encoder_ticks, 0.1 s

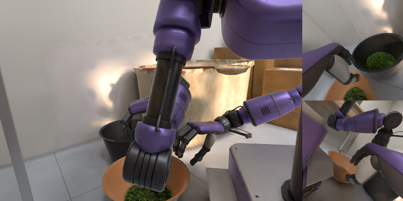R joints 77 -4 -107 67 -24 38 69, 379 365 169, -39 52 -76, -37 66 65, 66, tips 26 36 217, 37 128 219, 7 128 219, -22 129 213, -48 133 191. L joints 3 12 2 138 -40 -107 79, 455 616 263, 6 21 -98, -1 -98 -21, 66, tips 26 -36 217, 37 -128 219, 7 -128 219, -22 -129 213, -48 -132 191. Torso joints 13. Camera -485 336 683, 94 21 -25, 20 -98 -6
2928,2002,832,2813,1774,2477,2838,66,26,36,217,37,128,219,7,128,219,-22,129,213,-48,133,191,2085,2179,2074,3615,1592,832,2948,66,26,-36,217,37,-128,219,7,-128,219,-22,-129,213,-48,-132,191,13

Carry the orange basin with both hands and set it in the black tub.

2929,2002,833,2814,1774,2476,2838,66,26,36,217,37,128,219,7,128,219,-22,129,213,-48,133,191,2038,2174,2132,3624,1630,827,2949,66,26,-35,217,37,-128,219,7,-128,219,-22,-129,213,-48,-132,191,12
